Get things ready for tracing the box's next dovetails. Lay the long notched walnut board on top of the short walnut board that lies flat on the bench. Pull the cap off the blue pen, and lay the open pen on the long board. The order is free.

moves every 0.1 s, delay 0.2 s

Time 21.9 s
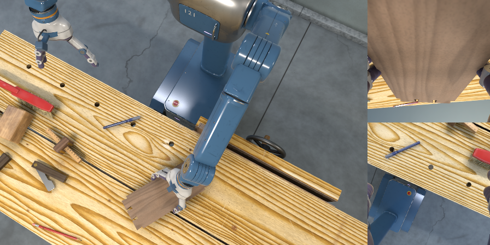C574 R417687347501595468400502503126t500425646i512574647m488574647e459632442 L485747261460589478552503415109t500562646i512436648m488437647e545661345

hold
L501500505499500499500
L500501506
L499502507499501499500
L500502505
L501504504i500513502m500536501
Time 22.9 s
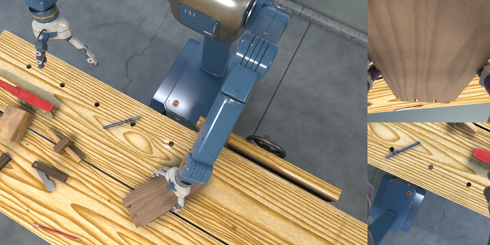C574 R417687347501595468400502503126t500425646i512574647m488574647e459632442 L484751262461589477551501414109t500562646i512436648m488437647e544662345

L501497503
hold
L501498502
hold
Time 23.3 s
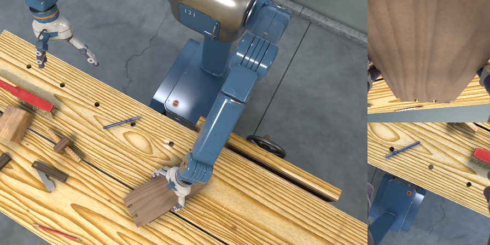C574 R417687347501595468400502503126t500425646i512574647m488574647e459632442 L484751262461589477551501414109t500562646i512436648m488437647e544662345

hold
L501499503t500474501m500531502
Lt500476502i500510502m500526503
Lt500488503i500503502m500518504
Lt500503502i500498501m500504503
Lt500509500i500492499m500496501
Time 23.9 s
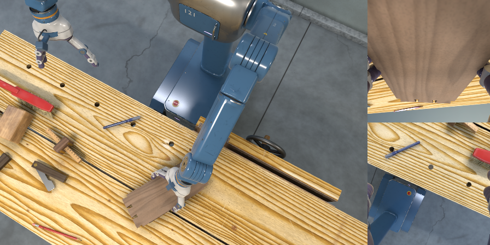C574 R417687347501595468400502503126t500425646i512574647m488574647e459632442 L484751262461589477551501414110t500563647i512435648m488436647e544662345

Lt500509499i500491498m500490499
Lt500506499
Lt500505499
Lt500503499i500499500
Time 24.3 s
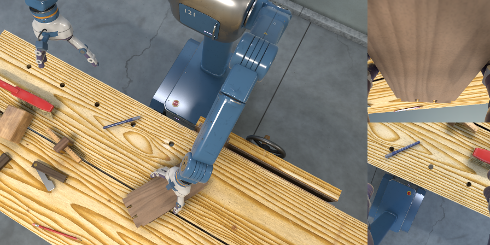C574 R417687347501595468400502503126t500425646i512574647m488574647e459632442 L484751262461589477551501414126t500572646i512427647m488428647e544662345

L502498503
hold
hold
hold
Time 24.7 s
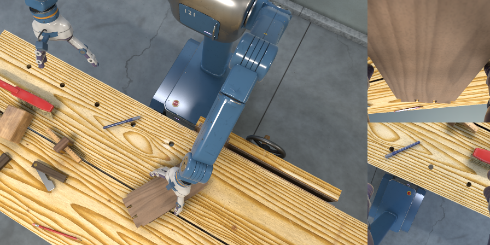C574 R417687347501595468400502503126t500425646i512574647m488574647e459632442 L484751262461589477551501414126t500575646i512426647m488426647e544662345

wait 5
R504512495501504499500t500503500i500497500m500497500 L501490502
R507525488502508498500t500512500i500488500m500488500 L501480503
R508529486503512496500 L500472505
R508526488504515495500t500510499i500489499m500489499 L500469508t500495500i500506500m500506500
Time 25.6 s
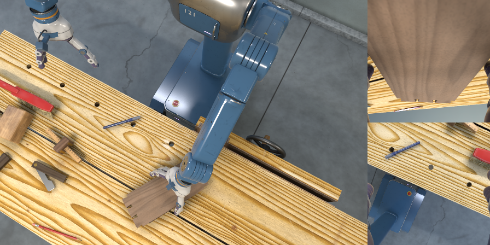C574 R418691346501595469400503507126t500427646i512572647m488572647e460633438 L484748262461589477551501414126t500575646i512426647m488426647e545660346

R506523489505517495500t500507499i500490499m500490499 L500467511502500501500t500488500i500512500m500512500
R506523490505517496500t500506500i500489500m500489500 L500467514505500503500t500488500i500511500m500512500
R507523490504517496500t500506500i500488500m500488500 L500472514509500504500t500490499i500510499m500511499
R507523489504517496500t500506500i500487498m500487498 L500477513511500505500t500493500i500511500m500511500
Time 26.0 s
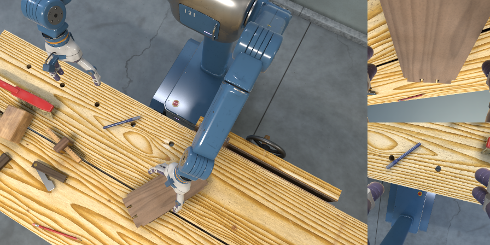C574 R421702340501597476405508529099t500440645i512556646m488556646e462636429 L484736265460589479552503414114t500567646i512435647m488435647e547655350

R506524488504518497500t500507500i500488494m500488494 L500480515512500505500t500494500i500511500m500511500
R506524489504517497500t500508500i500487488m500487488 L500482516511500505500t500495500i500512500m500512500
R506523491504517497500t500509499i500488486m500488486 L499483518511500504500t500494500i500511498m500512497
R506523491505518497500t500509496i500489490m500489490 L499484520512500504500t500493500i500511494m500512493
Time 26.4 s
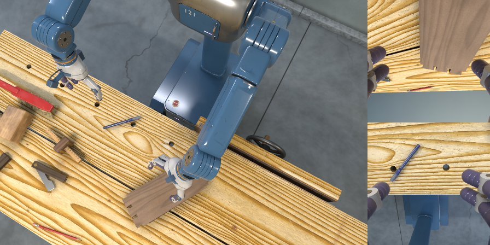C574 R423712334500598482416510553076t500448646i512541643m488541643e462640420 L483726271454588492551519416092t500557646i512447647m488448647e549654350

R506523490504518498500t500510492i500490495m500490495 L499487521512500504500t500492500i500512488m500513486
R507524490504517498500t500510488i500490498m500490498 L499488521512500504500t500491499i500513486m500512487
R507524491504517498500t500512487i500494499m500494499 L499489521512500504500t500491495i500511490m500510491
R506524491505517499500t500510492i500495500m500495500 L499489522512501504500t500490491i500510495m500510496
